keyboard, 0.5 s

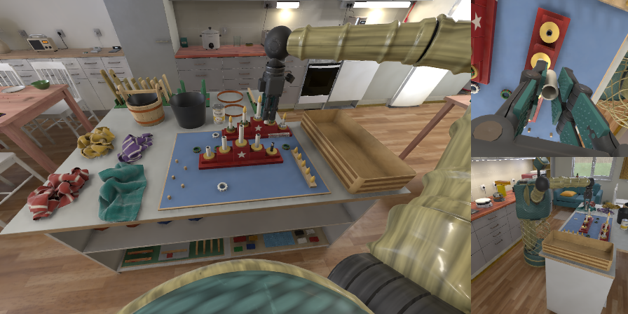R 127 327 598, -1 100 0, 12 0 -99, 18. Base. Head -20 43. Camera 593, 0 68 73, 100 0 0

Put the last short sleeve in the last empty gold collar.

> d42 f84 w20 x5
